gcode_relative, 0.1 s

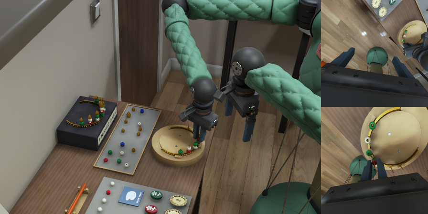R 614 -24 873, 0 0 -100, 52 -85 0, 15. L 608 207 1120, 0 0 -100, 0 -100 0, 110. Base. Camera 1145 1067 1948, -26 -74 -62, -95 31 3

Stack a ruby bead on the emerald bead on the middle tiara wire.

T1 G91 G1 X0.0 Y0.0 Z0.0 A0.0 B0.0 C0.0 S30.5
